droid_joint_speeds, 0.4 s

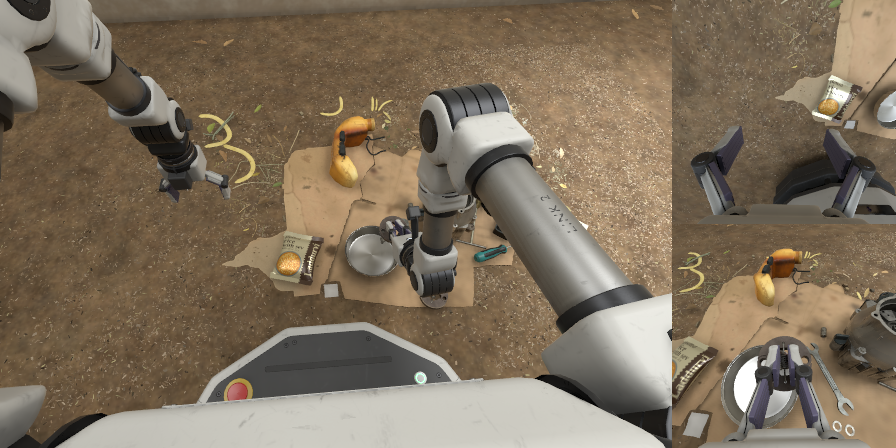R joints 87 -8 111 0 79 -1, 525 -182 144, 82 11 -56, 14 -99 0, 10. L joints 119 0 96 0 -22 0, 563 248 271, 0 0 -100, 0 -100 0, 96. Torso joints 105. Camera 120 -5 900, 49 -4 -87, -8 -100 0

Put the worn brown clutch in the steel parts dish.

[-0.23, -0.24, -0.21, 0.24, 0.01, 0.03, 0.93, 0.00, 0.00, 0.00, 0.00, 0.00, 0.00, 0.00, 0.000]
